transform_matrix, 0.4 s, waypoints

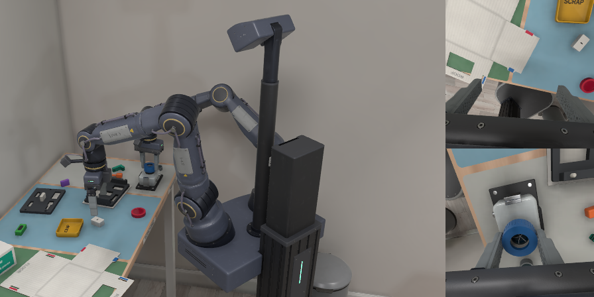R 574 50 74, 0 0 -100, 84 54 0, 47. L 264 435 213, 0 0 -100, 75 -66 0, 110. Base. Camera -995 1023 1089, 67 -59 -45, -65 -76 3
right matrix: -0.544 0.839 0.003 0.574 0.839 0.544 -0.001 0.050 -0.002 0.002 -1.000 0.074; gripper: 0.047
left matrix: 0.661 0.750 -0.003 0.264 0.750 -0.661 -0.002 0.435 -0.004 -0.001 -1.000 0.213; gripper: 0.110
base: 0.000 0.000 0.000

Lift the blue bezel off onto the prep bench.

right matrix: -0.995 0.101 0.003 0.573 0.101 0.995 0.001 0.050 -0.003 0.002 -1.000 0.075; gripper: 0.035
left matrix: 0.661 0.750 -0.003 0.264 0.750 -0.661 -0.002 0.435 -0.003 -0.001 -1.000 0.214
base: 0.000 0.000 0.001
